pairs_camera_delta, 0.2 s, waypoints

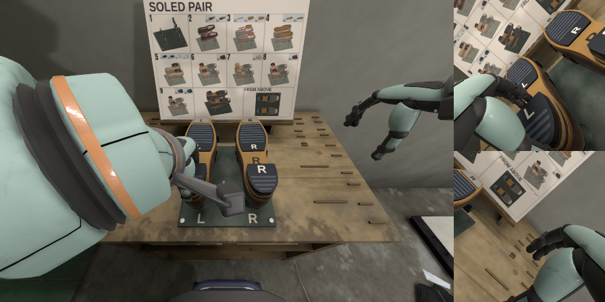R 242 -27 267, 0 64 77, 0 -77 64, 68, tips 12 -1 105, 18 80 106, 3 79 106. L -65 46 274, -1 65 76, 3 76 -65, 67, tips 13 0 105, 18 -79 105, 4 -80 105. Base. Head 0 33. Camera 419, 0 -64 -76

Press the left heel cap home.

R: position x=+0 y=+0 z=+0 rotation rx=+0.4 ry=-0.7 rz=+0.1 grip=-1 thumb thumb_x=+0 thumb_y=+1 thumb_z=+0 index index_x=+0 index_y=+0 index_z=+0 middle middle_x=+0 middle_y=+0 middle_z=+0 | L: position x=+0 y=+0 z=+0 grip=+1 thumb thumb_x=+0 thumb_y=+1 thumb_z=+0 index index_x=+0 index_y=-1 index_z=+0 | base forward=+0 left=+0 turn_left=+0.0 | head pan=-0.2 tilt=-0.2
